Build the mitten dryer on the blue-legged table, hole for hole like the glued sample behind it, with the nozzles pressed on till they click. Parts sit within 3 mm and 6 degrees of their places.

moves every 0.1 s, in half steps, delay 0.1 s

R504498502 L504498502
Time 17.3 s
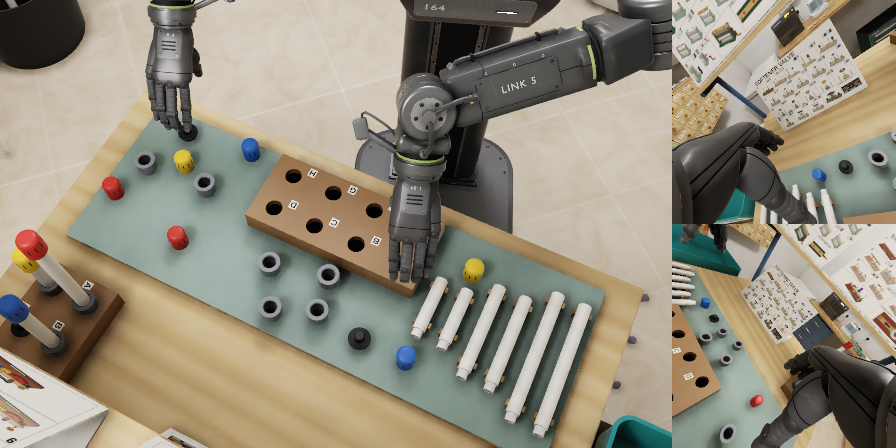C563 R442714412500600500488500401081t513490603i518589604m503590605r489590602l476588586e428702501 L518720354500600500512500599081t513510603i518411604m503410605r489410602l476412586e594663399

hold
Li501500500r500509501l500502501
R501498502 Lm501500500r500536496l502520506
Li502500500m502500500r502554473l505545497
Lr502546457l506552474
Lr502522461l504535460
Lr501504479
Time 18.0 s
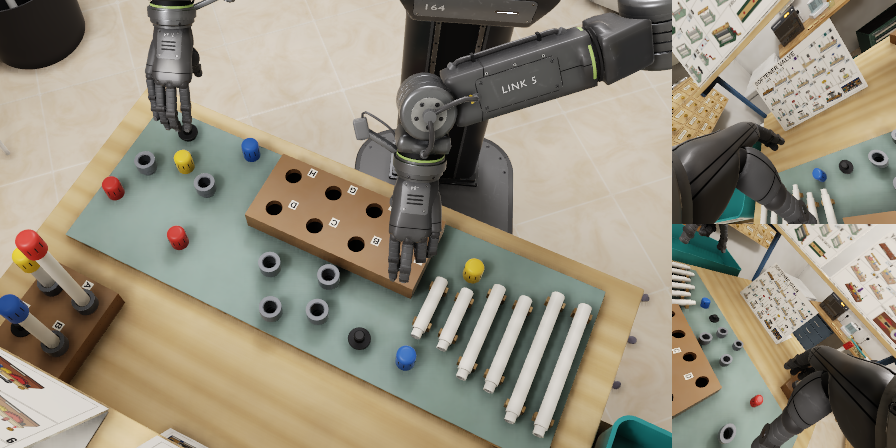C563 R442714412500600500489500401081t513490603i518589604m503590605r489590602l476588586e428702501 L518720354500600500512500599081t513510603i519411604m505410605r491463580l480455584e594663399

Ll500501486
Lr500500498l501500498
Lr500500497l500500498
Ri501500500r500491501l500498501 Lr500499497
Rm501500500r500464495l502480506 Lr500500498
Ri502500500m502500500r502446473l505455497 Lr500500499
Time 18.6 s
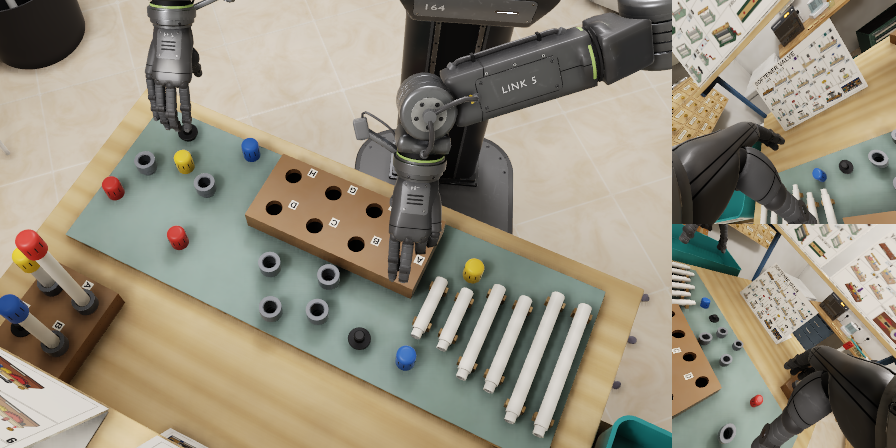C563 R442714412500600500488500401081t513490603i518589604m503590605r489588602l476587586e428702501 L518720354500600500512500599081t513511603i520411604m505410605r492466557l482468551e594663399

Rr502455456l506448474
Rl504465460
hold
Rl500499486
Rr500500498l501500498
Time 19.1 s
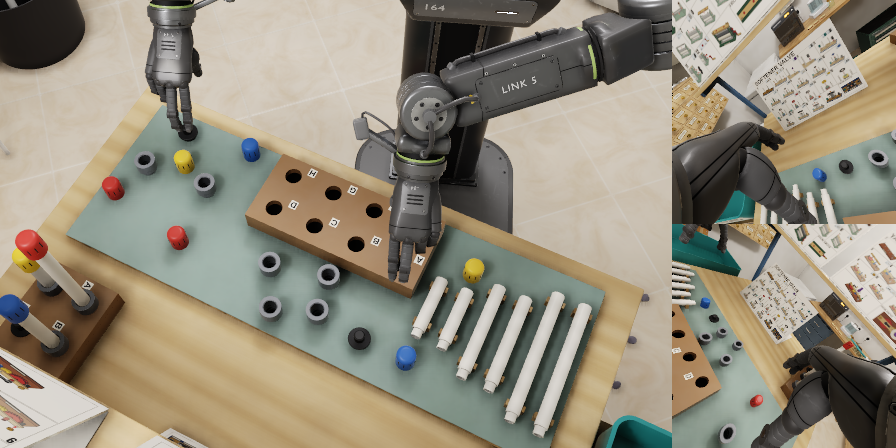C563 R442714412500600500488500401081t513489603i520589604m505590605r491533560l482532555e428702501 L518720354500600500512500599081t513511603i520411604m505410605r492467556l482468550e594663399

Rr500500498l501500498 B500502495
B498509482
Rr500500498 B497517465
Rl500500499 B497524450
L508496504 B496528440
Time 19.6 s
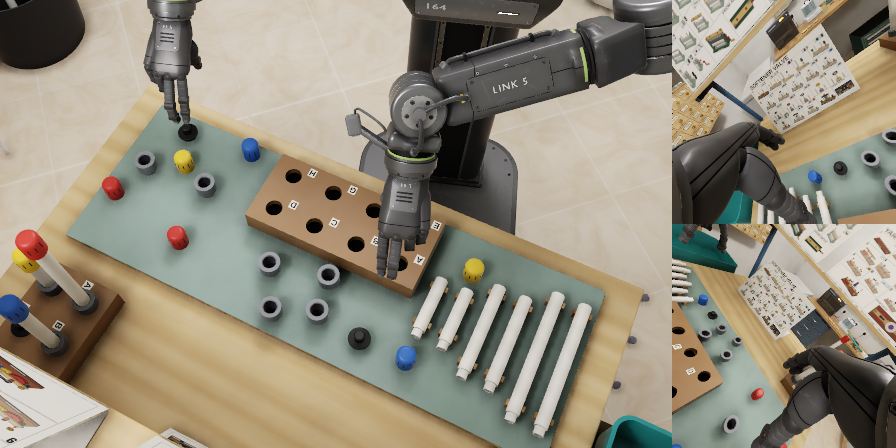C563 R441715418501600500483500401081t513489603i520589604m505590605r491533557l483532551e432702508 L514720357501600500517499599081t513511603i520411604m505410605r492467556l482468550e593663397

Rr500500499 B495531435
B496531435
Rr500501499 B497528441
B497523452
B497516467
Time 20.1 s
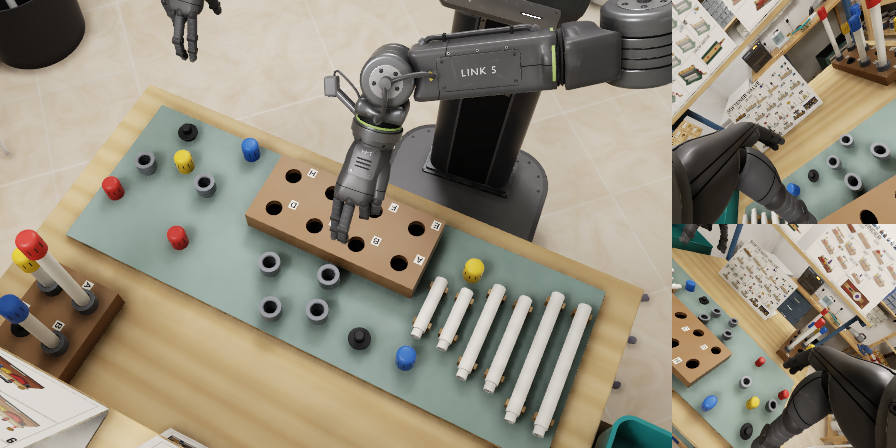C563 R444714446500600500461500408081t513489603i520589604m505590605r491533556l482532550e455702535 L501719369500600500539500592081t513511603i520411604m505410605r492467556l482468550e585663390

B498507484
hold
hold
hold
hold
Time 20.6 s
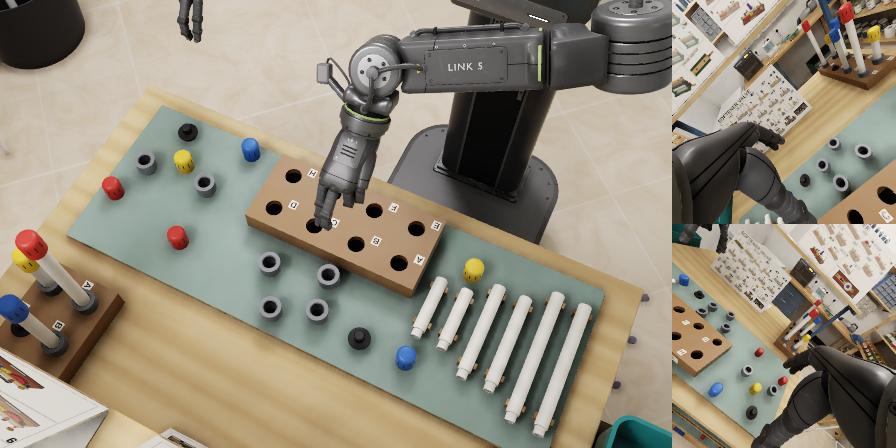C563 R445714453500600500455500411081t513489603i520589604m505590605r492534556l482532550e462702542 L497720373501600500545500589081t513511603i520411604m505410605r492467556l482468550e583663389

hold
hold
hold
hold
R501508493500498500500t500504501i500493501m500496500 L499510494500504500500t500496501i500507501m500504500
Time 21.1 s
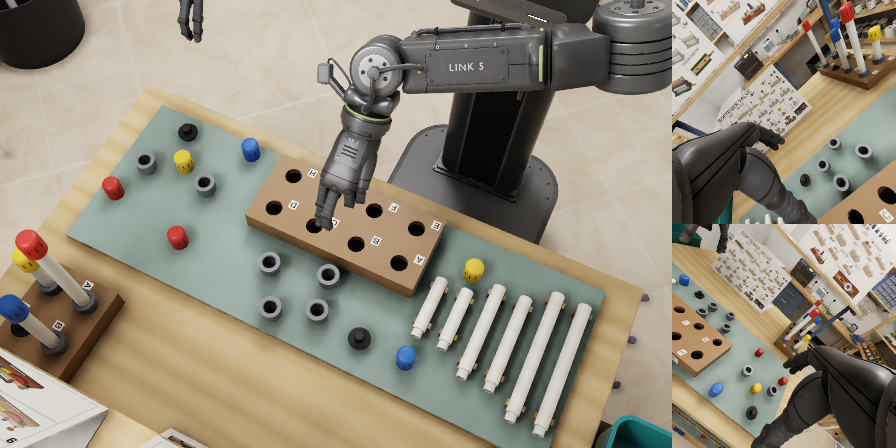C563 R446714453500600500455500411081t513489603i520589604m505590605r492534556l482532550e462702542 L497720373500600500545500589081t513511603i520411604m505410605r492467556l482468550e583663389

R499520482500496500500t500510501i500487501m500490500e493504489 L497522488500508500500t500490501i500513501m500510500
R495538468500494500500t500511501i500486501m500488500e488508480 L493542479500514500500t500489501i500514501m500512500
R489552456500492500500t500513500i500488500m500488500e484508475 L487558472500518500500t500487500i500512500m500512500
R485568442500490500500t500511500i500496500m500488500e479506465 L482576462499524502500t500489500i500504500m500511500
R482580429499486502500t500505500i500496500m500495500e476500460 L478590454499528502500t500495500i500504500m500505500
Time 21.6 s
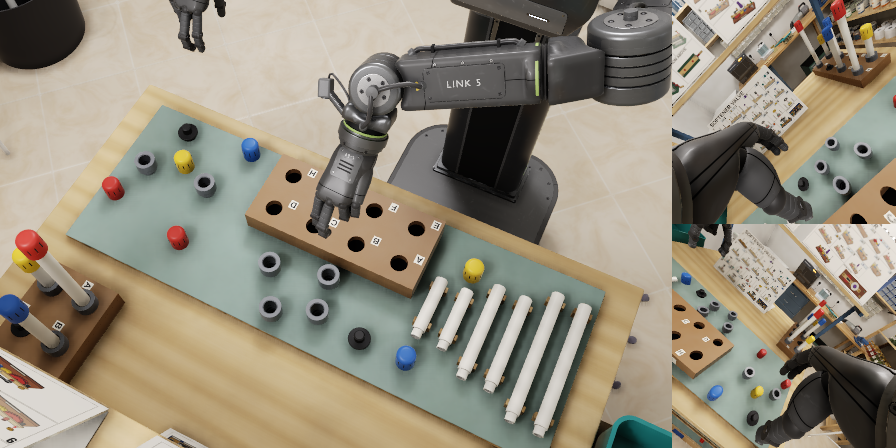C563 R444720448501600500458501409062t513501605i520574606m505578605r492534556l482532550e461703539 L496726370501600500551499586062t513499605i520426606m505422605r492467556l482468550e583667387

R480592423499484502500t500504500m500495500e472488452 L477602448500532503500t500496500m500505500
R480596420499484502500t500505500i500497500m500499500r500500499e469468442 L476606447500532503500t500495500i500503500m500501500r500500499l500500499
R478598419499486502500t500502500i500499500m500498500r500500499 L477604448499532502500t500498500i500501500m500502500
R480598420499486502500t500504500i500498500m500498500 L479598453499530502500t500496500i500502500m500502500
R480596423499486502500t500499500i500500499m500499500r500500501e470424407 L484588459499528502500t500501500i500500499m500501500l501500500
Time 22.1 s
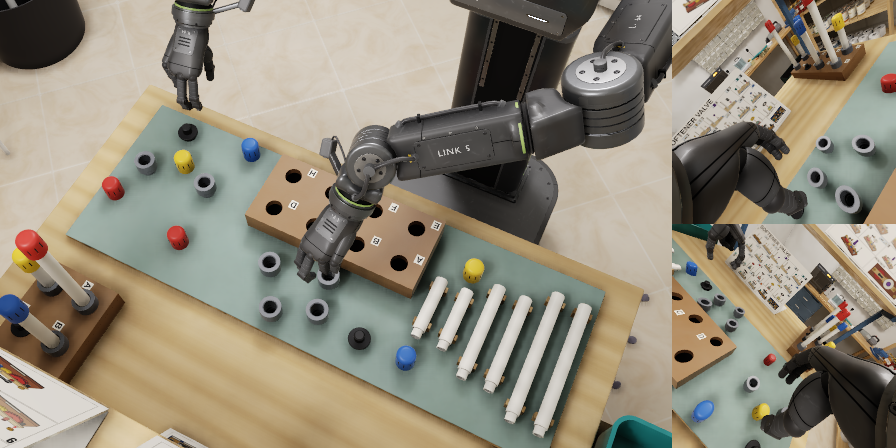C563 R439739431501600501468501405048t513510604i520570606m505570605r492534555l482532550e454698528 L490747359501600501569499573048t513490604i520430606m505429605r492467555l482468550e579683384

R482590429497486500500i500500499e474428395 L488578467499524502500i500500499
R483580438496488502500i500501500e484432392 L492566475498520503500i500499500r500500501e483574512
R486572450498490503500e490446394 L496554486498514503500e488570508
R490562464498490503500e496462409 L499540494499510502500e495558509
R494552475e499476425 L501528498
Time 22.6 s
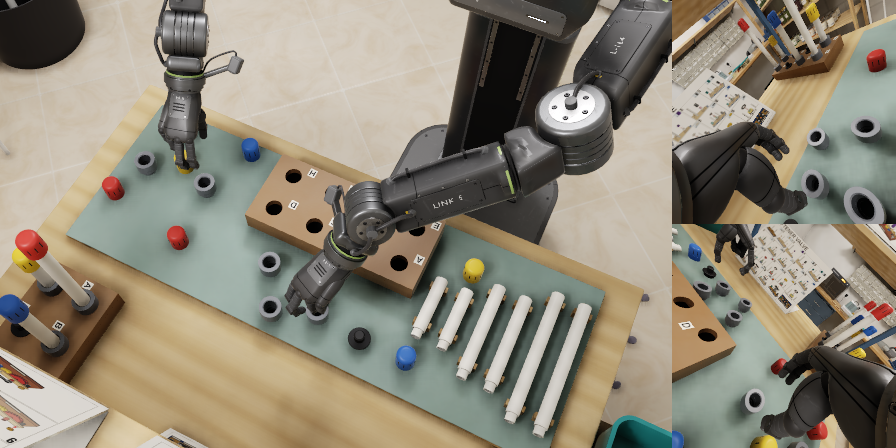C563 R435758416501600501478501402048t513509604i520570605m505569605r492534556l482532550e449684507 L486763352500600500580500560048t513491604i520430605m505430605r492467556l482468550e576700385

R498540486r500500499e501484444 L503516500
R501528496499498502500e502490463
Re500498477
R503506502
R504500501
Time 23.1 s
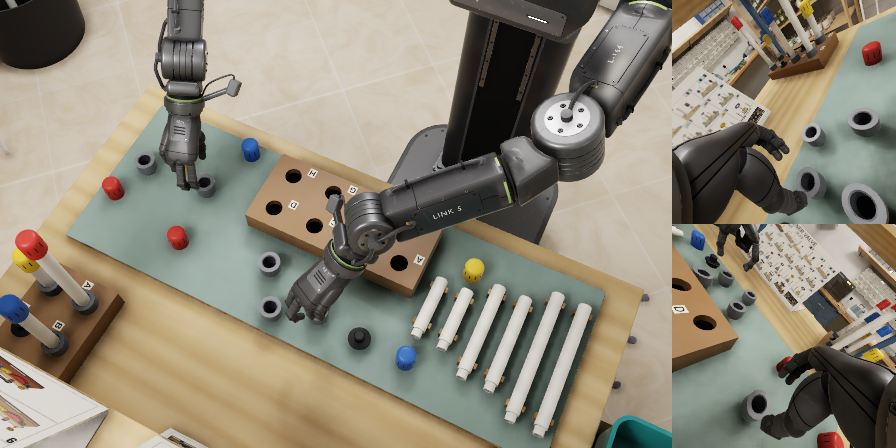C563 R434767413500600500481500402048t513509605i520570605m505569605r492534555l482532550e449680496 L486767352500600500582500558048t513491604i520430605m505430605r492467556l482468550e576704386

hold
hold
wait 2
R506496502 L505498504
R507496503 L506496505
hold
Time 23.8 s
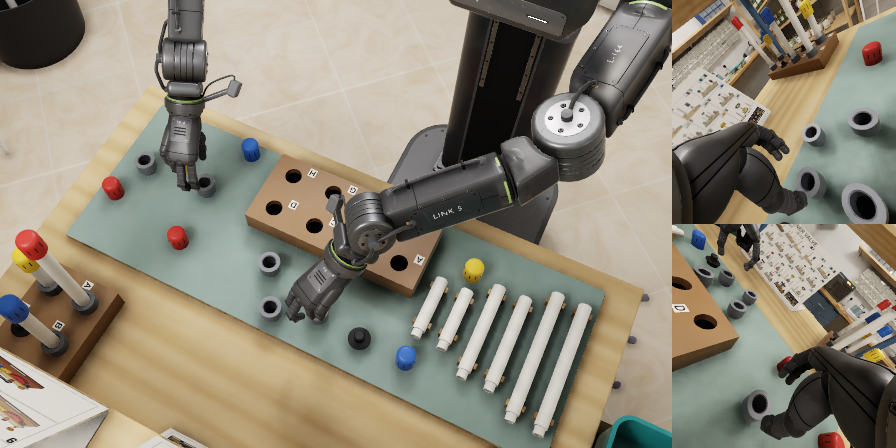C563 R434767413500600500481500402048t513509605i520570605m505569605r492534555l482532550e449680496 L486767352500600500582500558048t513491604i520430605m505430605r492467556l482468550e576704386

hold
R504498501
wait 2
R504516501 L506518502
R504536501 L506538502e494540511
R504554501 L504554501e491556518
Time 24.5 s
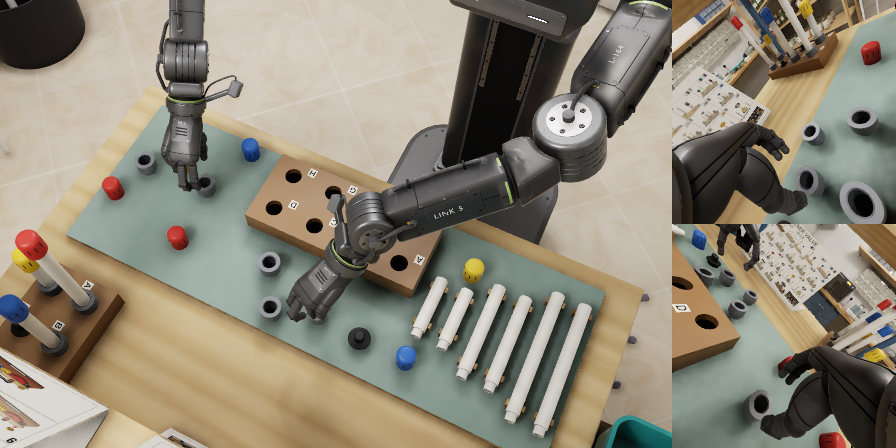C563 R434769413500600500481500402048t513509605i520570605m505569605r492534555l482532550e449680496 L487769352500600500582500558048t513491604i520430605m505430605r492467556l482468550e576704386

R504558501t500503500i500497500m500497500 L503558502t500497500i500503500m500503500e490560523
R504548501t500505500i500495500m500495500 L503548502t500495500i500505500m500505500e488550521
R506534502m500495500 L505536504m500505500
Rt500505500i500495500m500495500 Lt500495500i500505500m500505500
R505506504t500504500i500495500m500495500 Lt500496500i500505500m500505500
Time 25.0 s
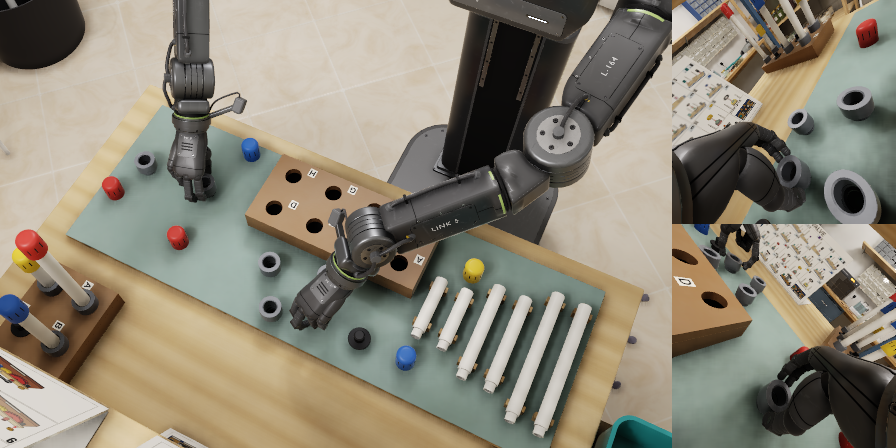C563 R434779413500600500481500402040t513513605i520565605m505565605r492534555l482532550e449684490 L487779352500600500582500558040t513487605i520434605m505435605r492467556l482468550e575715389

R504500501t500504500i500495500m500495500 L504500501t500496500i500505500m500505500
Rt500504500i500495500m500495500 Lt500496500i500505500m500505500
Rt500501500i500499500m500499500 Lt500498500i500501500m500501500
Rt500507499i500497499m500497499l500501499 Lt500492499i500503500m500503499r500499498l500499499
Rt501513498i499495499m500495498r500500497l500500498 Lt501486497i499505499m500505498r500500497l500500498
Rt501516496i499493498m500493497l501500498 Lt501484496i499507498m500507497
Rt501515497l501500498 Lt501483496i499509498m500508497r500500498l501500498
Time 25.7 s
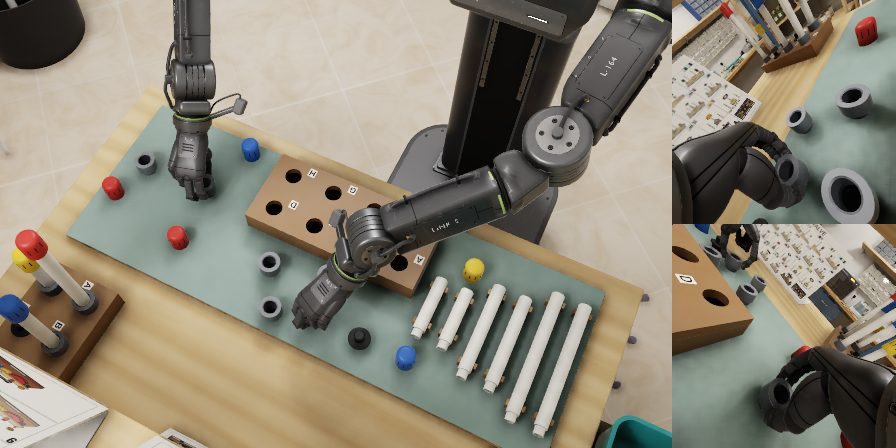C563 R434780413500600500481500402032t513516605i520561605m505560605r492534555l482533549e448685490 L487780352500600500582500558032t513484605i520439606m505439605r492466554l482467549e575715390

Rt501516497i499491499m500492498r500500498l501500498 Lt501485497r500500498l501500498
Rr500500498 Lm500508498r500500498
Rr500500498l500500498 Lr500500498l500500498
R503492502t501518496i499490498m500491497r500500498l500500498
R503480502r500500498 Lr500500498l500500498
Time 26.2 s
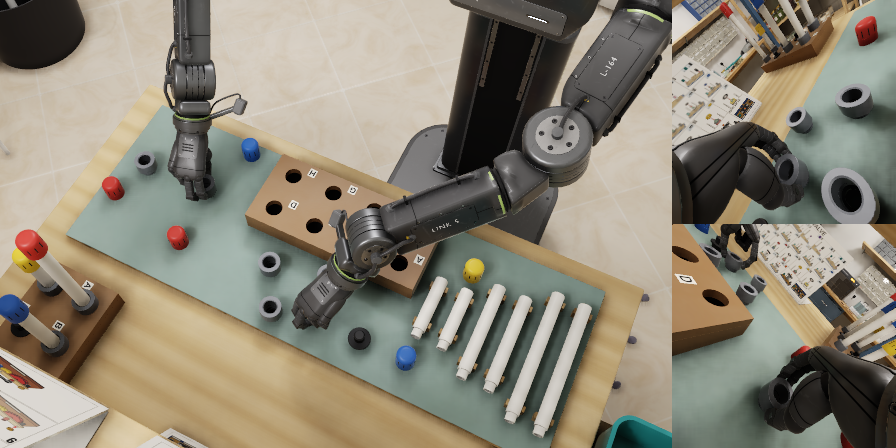C563 R434779413500600500481500402031t513517605i520561606m505560605r492534551l482533546e448685490 L487780352500600500582500558031t513483604i520439605m505440605r492467551l483467546e575716390

R512466497t501519495r500500498l500501498
R525452492500502500500r500501498 Lt501484496r500500498l500499498
R548448482500504500500
R571446472500506500500e504480498
R588448463500508500500e507474482
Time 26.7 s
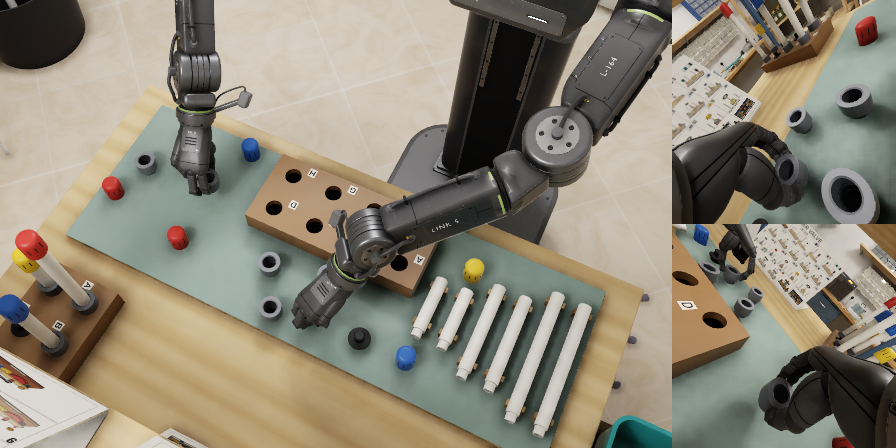C563 R439772411500600500480500402031t513517604i520560606m505560605r492534548l482534544e449682493 L487780352500600500582500558031t513483604i520439605m505440605r492467549l482466543e575716390

R596450456500508500500e509468466 Lr500499499l500499500
R598454458500508500500r500501499l500501499e513464452
R591460460500508500500e514468450
R581470465498508499500e514474450
R571482472e516478448 Lr499499499l500499499
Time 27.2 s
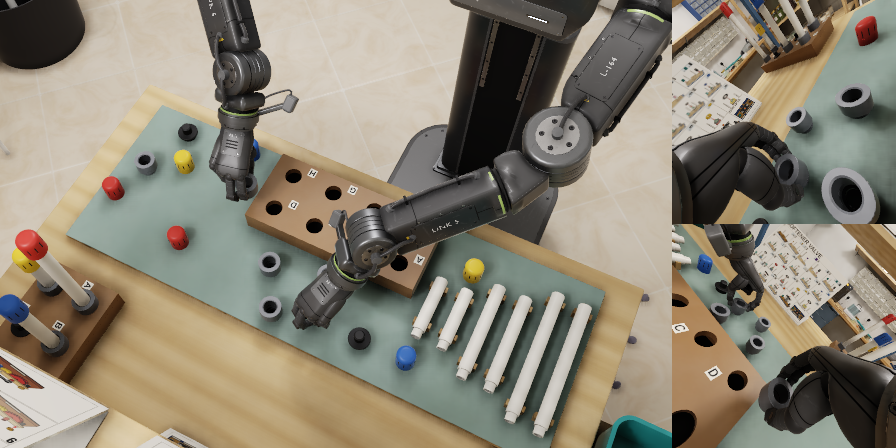C563 R458762402500600500474500403031t513517604i520560606m505560605r492535547l482535543e451676487 L487780352500600500582500558031t513483604i520439605m505440605r492466548l482465543e575716390

R556496478498504499500e514488450
R540514486
R523524493
R510524497
R504518501500500500500
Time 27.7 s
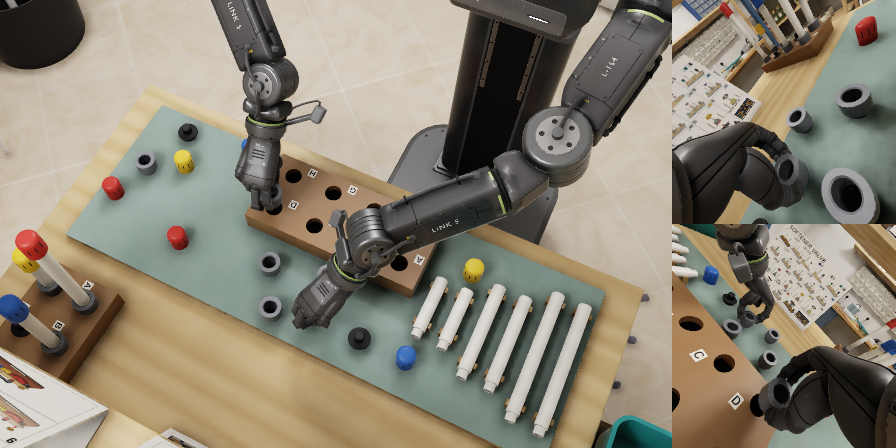C563 R467764398500600500471500404031t513517604i520560606m505560605r492535547l482535543e453674478 L487780352500600500582500558031t513483604i520439605m505440605r491465547l482464542e575715390

hold
R504502501
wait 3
R502500501
R501504498
R501506498
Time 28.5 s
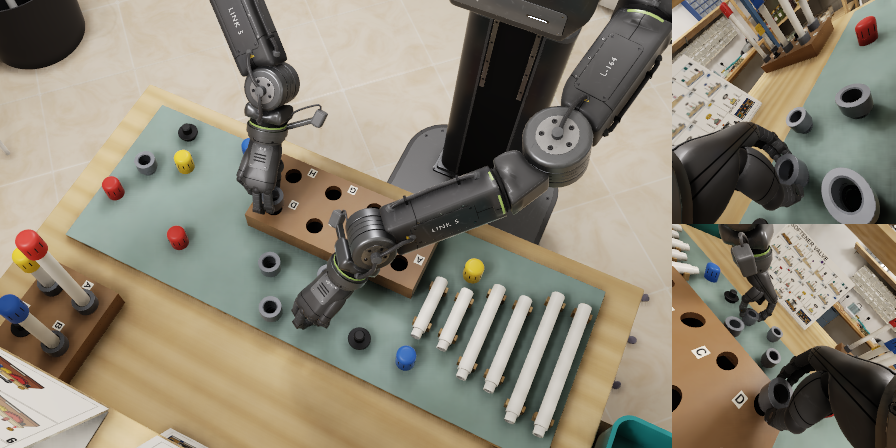C563 R467766398500600500471500404031t513517604i520560606m505560605r492535547l482535543e452676477 L487780352500600500582500558031t513483604i520439605m505440605r491465547l482464542e575715390

R503508500t502519495r499501499
R502508501
R502508501e503500490
R502508501e507498482
R503508500e507494482
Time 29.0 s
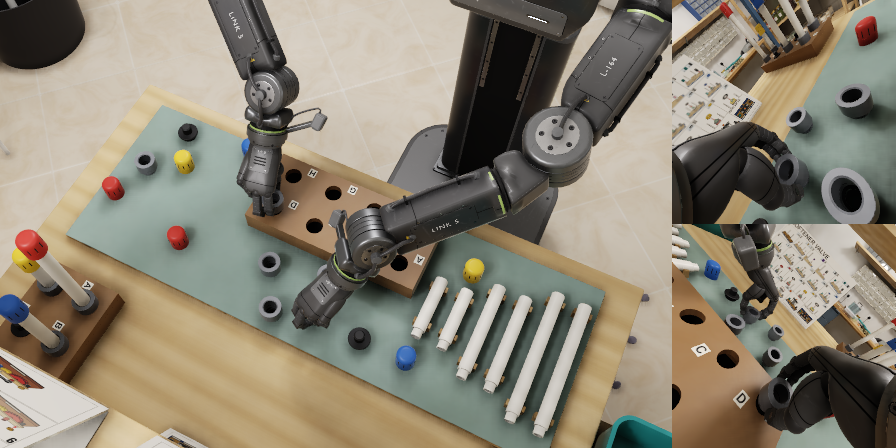C563 R467768398500600500471500404030t513517604i520561606m505560605r491536547l482535543e452677476 L487780352500600500582500558031t513483604i520439605m505440605r491465547l482464542e575716390

R502510501
R503510502
R503512502
R503512500
R503508500
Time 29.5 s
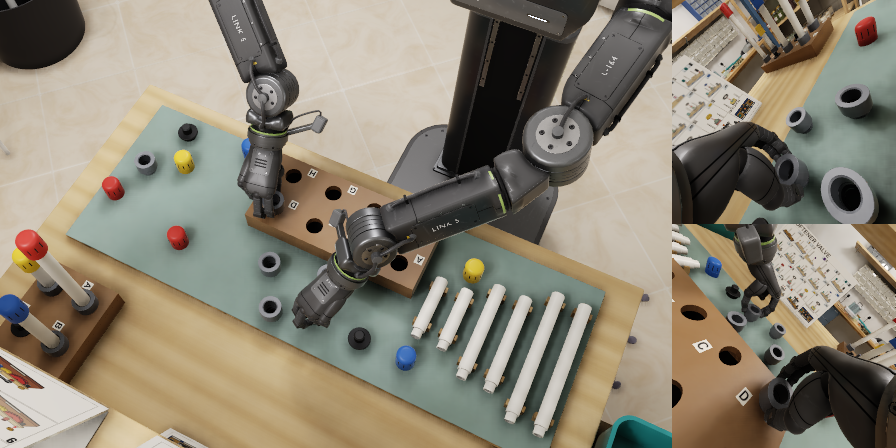C563 R467770398500600500471500404031t513517604i520560606m505559605r491536547l482535543e453677475 L487780352500600500582500558031t513483604i520439605m505440605r491465547l482464542e574715390

hold
hold
hold
hold
R502502501t502514497i500493498m500494498 Lt502483496i499509498r500499500
R503504500t501505500i500498500m500498500 L503496502t502481496i499510498m500509498
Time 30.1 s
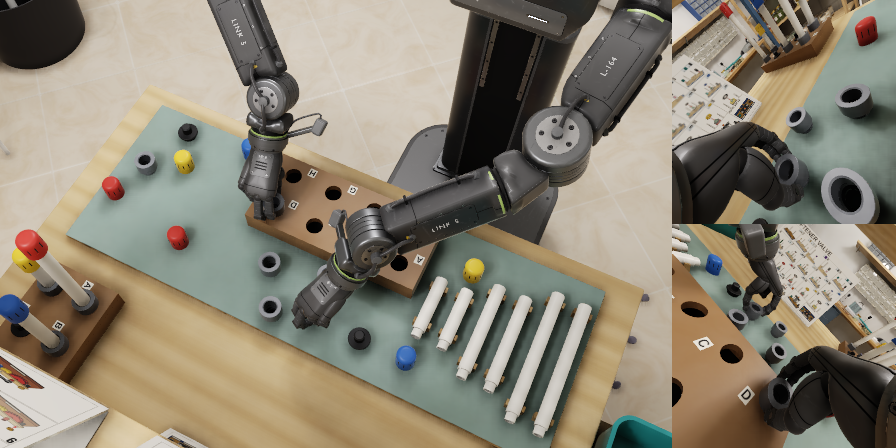C563 R467771398500600500471500404031t513516604i520560606m505559605r491536547l482535543e453678474 L487780352500600500582500558031t513483604i520439605m505440605r491465547l482464542e575715390

R503504500t500499500i500501500m500501500 L503484502
R503500500t500499500i499502500 L505468504e506500492
R504486501t500499500i500502500m500502500 L506450512
R502468501t500499500i500503500m500503500 L508436529
R493446505500504500500t500495500i500506500m500506500r500499501l500500501 L511430557500502500500
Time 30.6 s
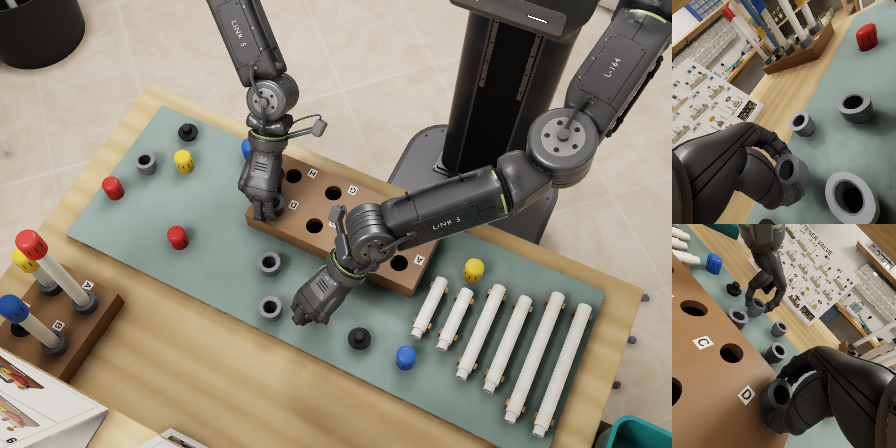C563 R467771398500600500472500404035t513514605i520562606m505561605r491536547l482535543e453678474 L487776353500600500582500558031t513483605i520439605m506440606r491464547l482464542e576715388

R480432512500508500500t500494500i500508500m500508500l501498502 L514434585
R452430525502512501500t500496500i500506500r500500504l500498504 L517444611
R424438537502514501500r500499503l500499503 L517458623502502501500e521476483
R399454547500516500500r500499506 L518468632
R384468553500518500500l500501503 L518478632503504500500
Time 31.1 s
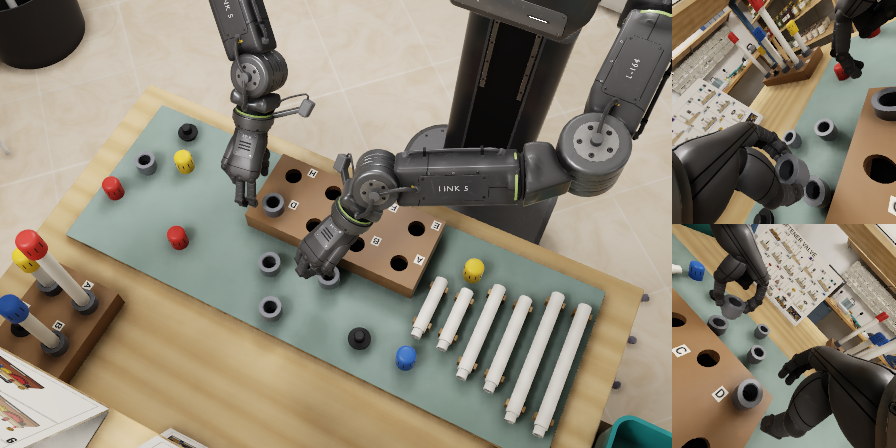C563 R460759401500600500466500406048t513509605i520570606m505569605r491535550l482533546e454669482 L489763370500600499582501557031t513483605i520439605m506440606r491464547l482464542e584709382

R377482555502518501500 L517482629e488484503
R375490557502518501500r500500502 L516486621e482484506
R377496558502518501500e509478507 L516494608501502498500e480490509
R375498557500518503500r500500501e503490505 L514502591e478500511
R379506555500518503500e493514512 L510516567
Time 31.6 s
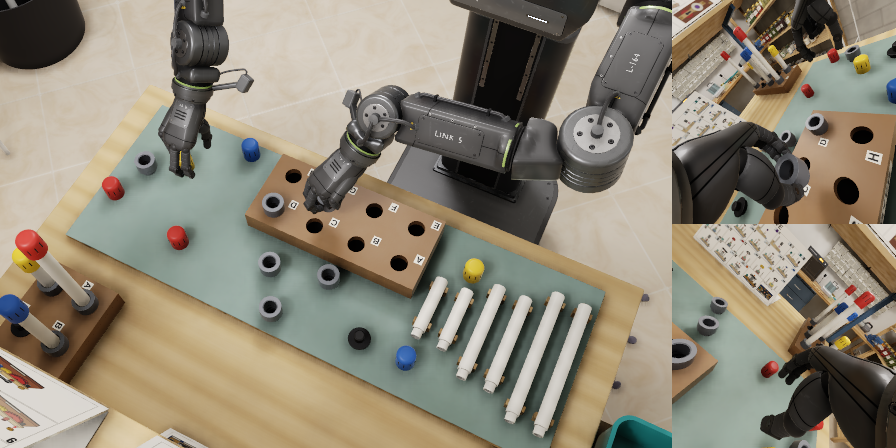C563 R434755413501600500454501411048t513509605i520570606m505569605r491534555l481534549e454664491 L492759396499600499583501556031t513483605i520439605m506440606r491464547l482464542e583706382

R386516553500518503500 L506528543
R401528547502516501500 L505532522
R418536539502514501500 L504528511
R443544529502512501500
R467546519500510503500
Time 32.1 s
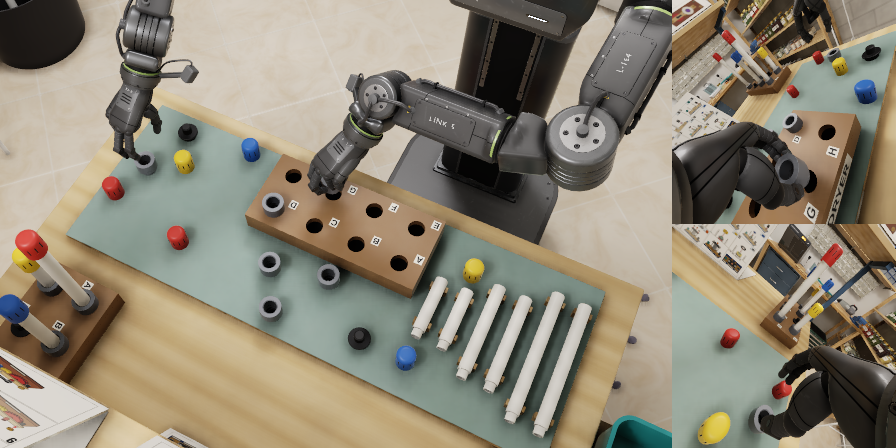C563 R410759423501600500444501417048t513509605i520570606m505569605r491534555l481534549e451671496 L493764406500600500583500555031t513483605i520439605m506440606r491464547l482464542e580709384

R485540509 L503502500500502500500
R495530503 L503500500
R502516501
hold
hold
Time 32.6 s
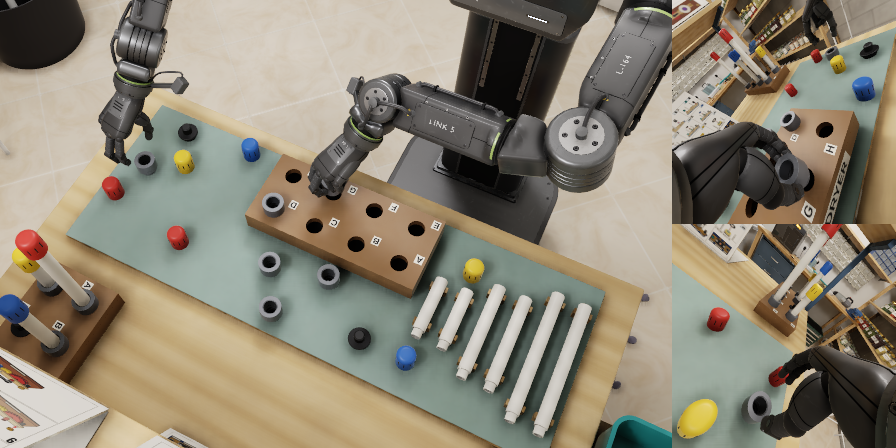C563 R405767425500600500440500420048t513509605i520570606m505569605r491534555l481534549e450676493 L493766405500600500584500555031t513483605i520439605m506440606r491464547l482464542e580709384

hold
R506516502 L504500501
R505536504 L503502500
R505552504e499520456 L503506500
R506556502t500503500i500498500m500497500l501499501e502518443 L503506500
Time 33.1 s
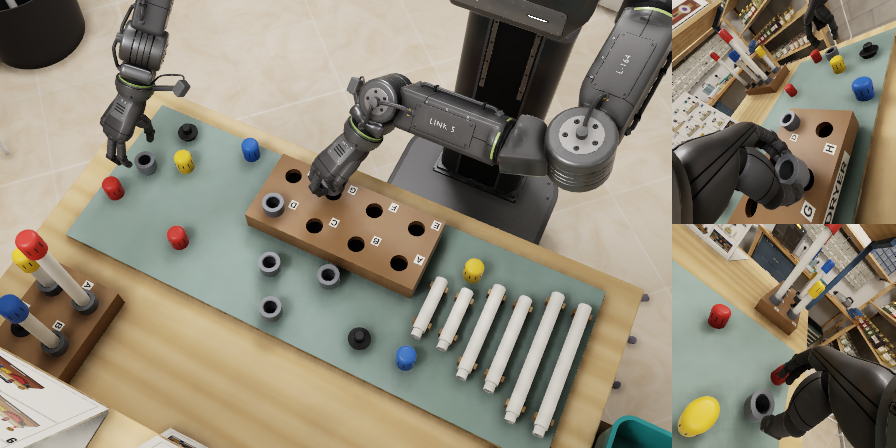C563 R405770425500600500440500420048t513509605i520570606m505569605r491534555l481534549e450676491 L493766406500600500584500555031t513483605i520439605m506440606r491464547l482464542e580709384

R504546501t500505500i500496500m500495500e506512435 L504508501
R506534502m500495500e509508441 L504508501
R504516501t500504500i500495500m500495500e507504462 L503508502
Rt500504500i500495500m500495500e503504480 L502508501
Rt500504500i500494500m500495500 L502508501
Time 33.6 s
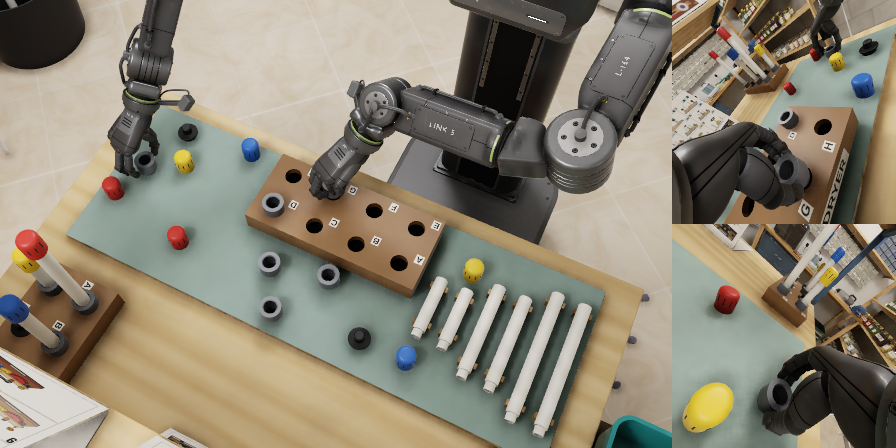C563 R405780425500600500440500420039t513513605i520566606m505564605r491534555l482533550e451678480 L493768405500600500584500555031t513483605i520439605m506440606r491464547l482464542e580711384

Rt500504500i500494500m500495500 L502508501
Rt500499500i500494500m500500499 L503510500
Rt500505499i500497499m500498499 L503510500
Rt501513497i499495498m500496498r500500498l500500498
Rt501519496i499494498m500493498
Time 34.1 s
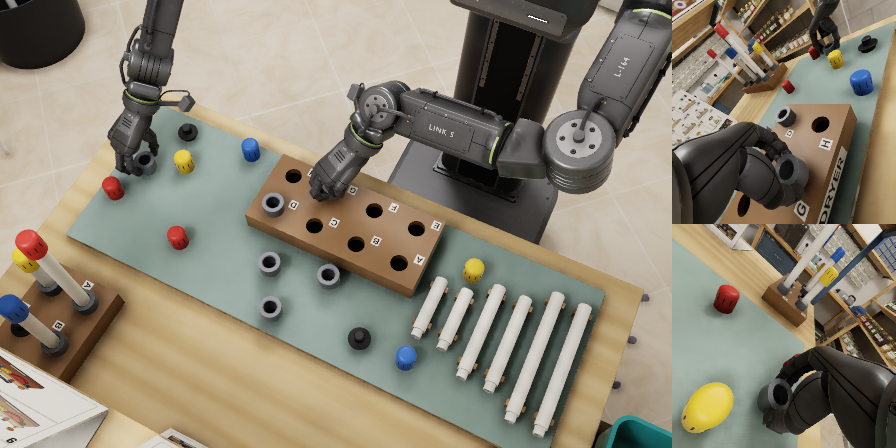C563 R405780425500600500440500420034t513513605i520560606m505560605r491534555l482533550e451678479 L493770405500600500584500555031t513483605i520439605m506440606r491464547l482464542e580712385

Rt501514498i499494499m500494499r500500497l501500498
R506498502i499493499l501500498
Rr500500498
Rt501513497m500493498r500500498l500500498
hold
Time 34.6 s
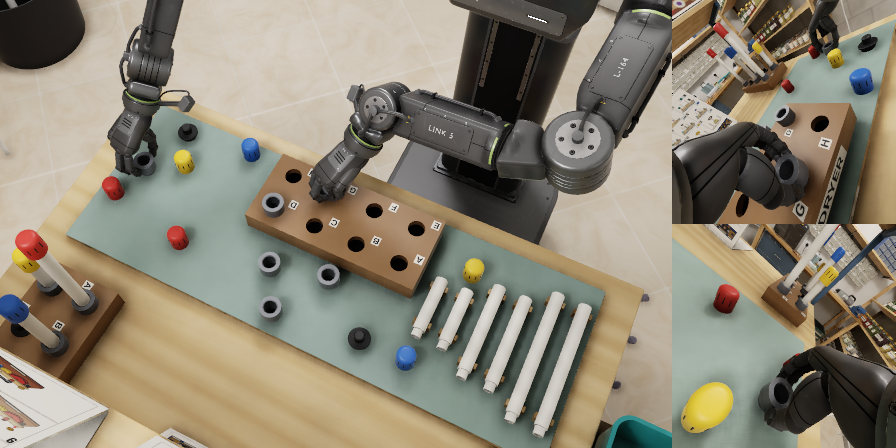C563 R405780425500600500440500420032t513516605i520561605m505560605r492534552l482533546e451678479 L493770405500600500584500555031t513483605i520439605m506440606r491464547l482464542e580712385

Rt502514497i499492498r500500498l500500498
R506500502m500493498r500500498
Rt502515497r500500498l500501498
Rt501515497r500501498
Rm500492498
Rt501516497l500501499
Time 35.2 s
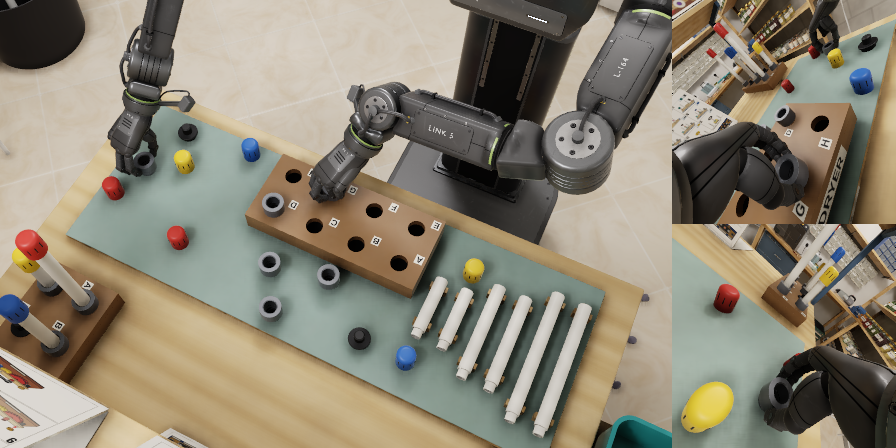C563 R405780426500600500440500420031t513516604i520561605m505560605r492534548l482534544e452678478 L493770405500600500584500555031t513483605i520439605m506440606r491464547l482464542e580712385

Ri499491498r500501499
Rt501518496m500491497
R506492502 L502502501t501490498i499505499m500505498
R509478502r500501499e490498535 L502504501t501500500i500501500m500501500
R509456502500494500500e480516589 L502506501t500501500i500499500m500499500
R512432502500484500500 Lt500501500i500498500m500498500
R525414507500474500500 L503492502t500501500i500497500m500497500
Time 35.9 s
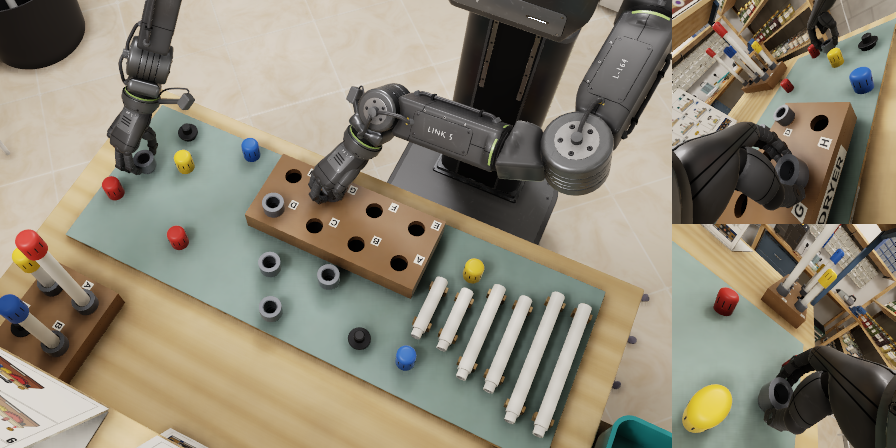C563 R405777425500600501441501419031t513516604i520560605m505559605r492536547l482535543e451678484 L493771405500600500584500555034t514485605i520439606m506440606r491464547l482464542e580713385

R546402513498464499500 L504480501t500502500i500497500m500497500
R575408519498458499500 L504466495t499507500i500493500m500492500r500500502l500501503
R602430523498454499500 L503456490500504500500t499505500r500501503
R620456526500454500500 L502456476500510500500r500502506l500501504
R622480523501456498500 L500466459500516500500l501502504e517474485
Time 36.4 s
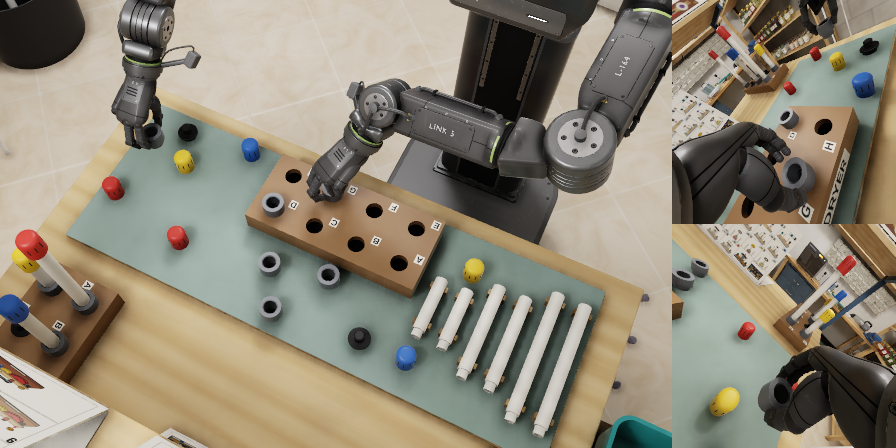C563 R415759428499600500462500407031t513516604i520560605m505559605r492536547l482535543e450682512 L493767405500600500584500554046t513490605i520432606m506432606r491464549l481465544e581710384

R624494515500458497500 L499476440500520500500r500500503e521474483
R628500503500458497500e520632549 L499484418500524500500r500500502l500500502e529478482
R633502491500456497500e512584520 L499490402500528503500r500500502l500500501e529484482
R623500480500458500500e504546495 L499492402500528503500l500500502
R611500473501462498500 L499496412500526503500l500500501
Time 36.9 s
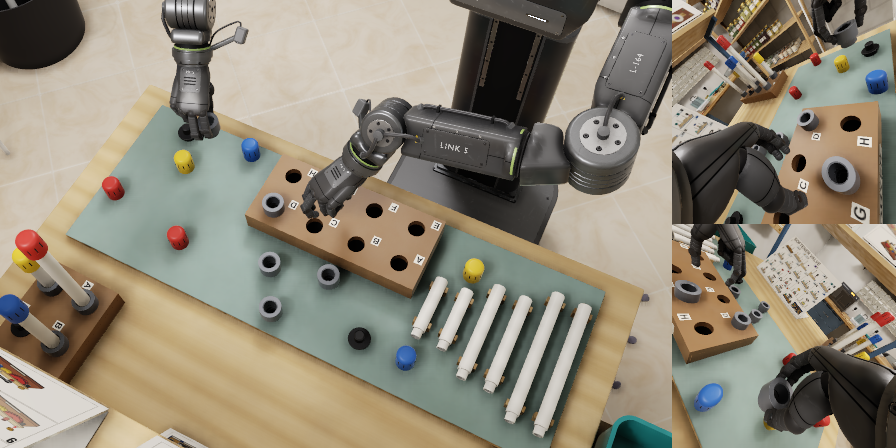C563 R441757430499600500493500400031t513516604i520560605m505559605r492536547l482535543e454704526 L492762391501600500591499541048t513491605i520430606m506430606r492466554l482466548e586705380

R600500465501464498500 L498498422499522502500r500500501l500500501
R600502455500462497500 L497502426499522502500
R601504445498460499500 L498508432499522502500
R596508444500462500500 L499518443500520500500
R584514449500466500500 L502524458500516500500
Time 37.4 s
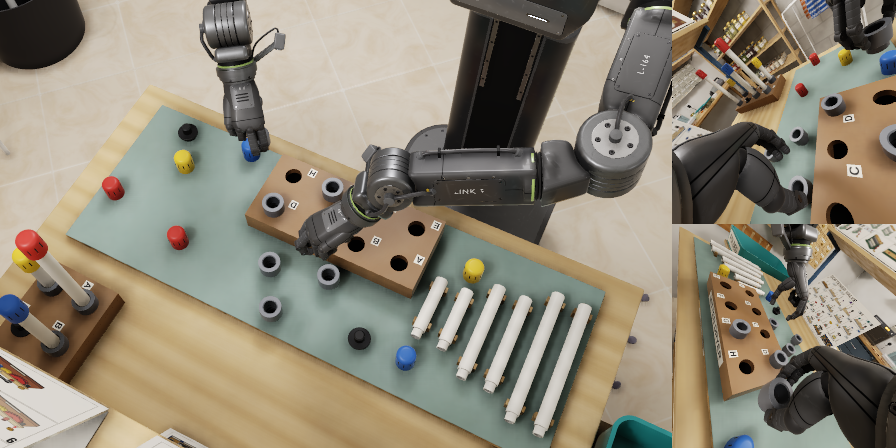C563 R463758422500600500521500402031t513516604i520560605m505559605r492536547l482535543e455719518 L491762374500600500597500523048t513491605i520430606m506430606r492466555l482467550e588705379

R561524465500474500500 L503524477
R540534478498482499500t502518496 L505520491
R522534492498490499500 L503512500
R511528499
R504516501
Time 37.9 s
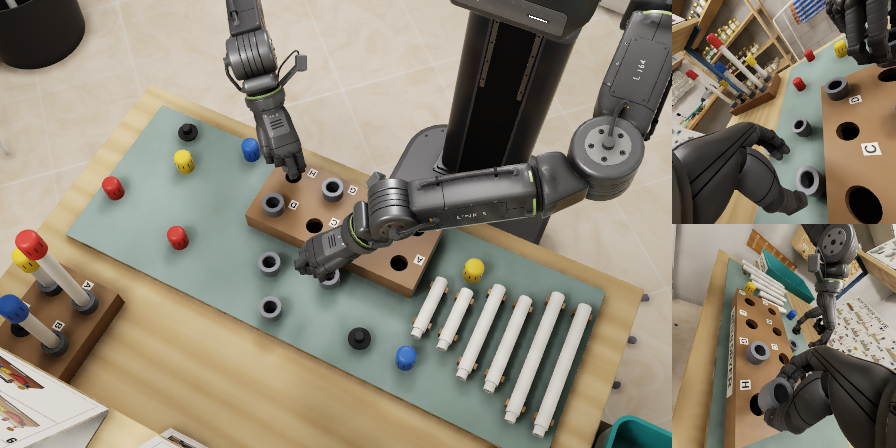C563 R475764414500600500539500408031t513516604i520560605m505559605r492536547l482535543e457731508 L491767368500600500599500516048t513491605i520430606m506430606r492466555l482467550e587709381

hold
hold
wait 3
R500498500
R499496502
hold
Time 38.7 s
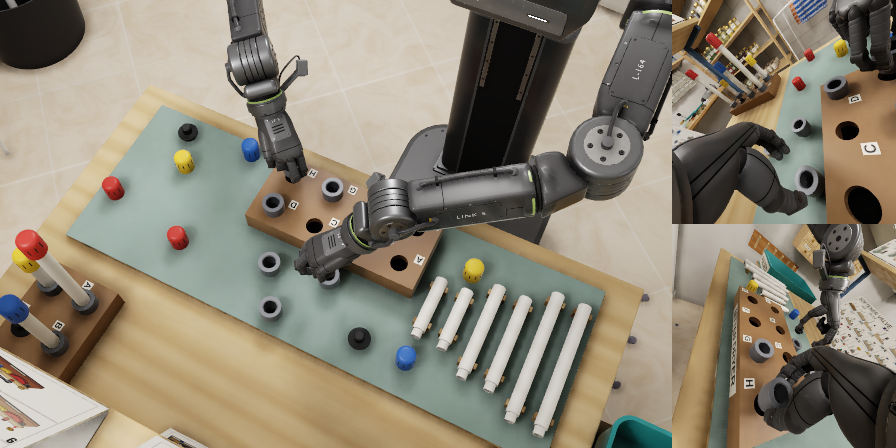C563 R475766414500600500539500408031t513516604i520560605m505559605r492536547l482535543e458731508 L491767368500600500599500516048t513491605i520430606m506430606r492466555l482467550e587709381

hold
hold
R500502500 L502516501
R500504500 L502536501
R500506500 L502554501
R502508501 L504556501t500498500i500502500m500504500
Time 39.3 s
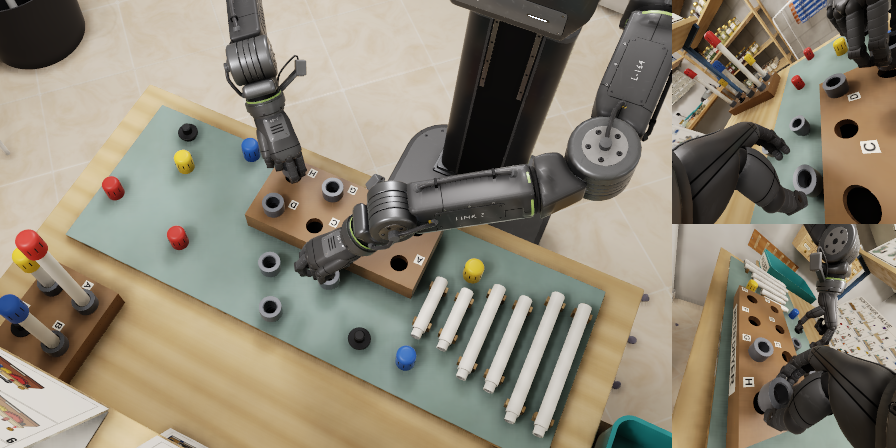C563 R475766414500600500539500408031t513516604i520560605m505559605r492536547l482535543e458731508 L491770368500600500599500516048t513491605i520430606m506430606r492466555l482467550e587711381

R502508501 L504548501t500496500i500505500m500506500
R503508500 L504534501t500496500
R503508500 L503520502t500496500i500505500m500506500
R504510501 Lt500496500i500506500m500506500
R503510502 Lt500496500i500506500m500506500
